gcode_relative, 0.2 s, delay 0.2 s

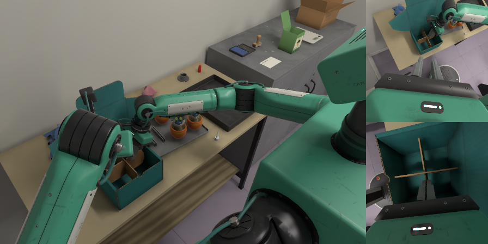R 628 133 114, -1 37 -93, 100 2 0, 2. L 430 296 433, 47 -33 -82, -56 -83 1, 22. Base. Camera 31 467 906, 52 -52 -68, -68 -74 4

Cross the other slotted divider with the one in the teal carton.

T1 G91 G1 X0.1 Y0.0 Z-11.5 A0.0 B0.0 C0.0 S0.0
